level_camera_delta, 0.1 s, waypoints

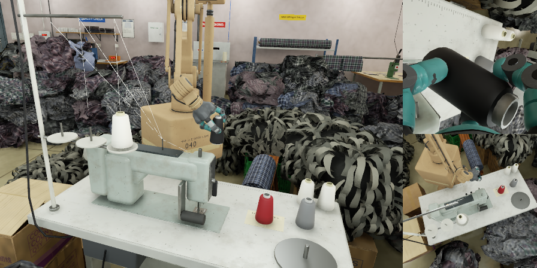R 73 359 1146, 67 73 14, 67 -51 -53, 54, tips 0 -36 119, 32 19 119, -33 19 119. Camera 1458, 1 33 94, 100 -3 0

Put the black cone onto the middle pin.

R446482504500509501486t500505499i494496498m508495497
